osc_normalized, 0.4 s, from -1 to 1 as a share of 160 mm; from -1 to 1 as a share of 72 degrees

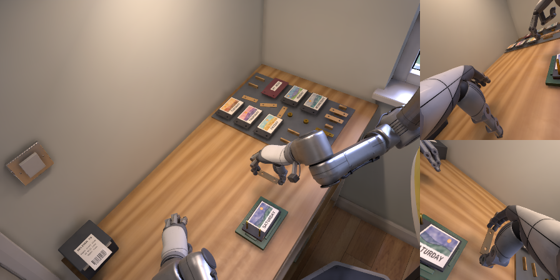R 433 -177 98, 2 -1 -100, 95 -31 2, 67, tips 12 9 134, 26 92 135, 7 92 135, -10 45 65. L 611 86 66, 5 -33 -94, -53 79 -31, 104, tips 9 10 133, 25 -112 135, 6 -113 135, -11 -113 131. Base. Camera 342 416 956, 28 -60 -75, -94 -33 -9

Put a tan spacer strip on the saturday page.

[-0.008, 0.580, 0.029, 0.000, 0.000, 0.000, 0.00, 0.000, 0.000, 0.000, 0.000, 0.000, 0.000, 0.000, 0.000, 0.000, 0.000, 0.000, 0.000, -0.001, 0.002, 0.000, 0.000, 0.000, 0.000, -1.00, 0.000, 0.000, 0.000, 0.000, 0.000, 0.000, 0.000, 0.000, 0.000, 0.000, 0.000, 0.000, 0.000, 0.000, 0.000]
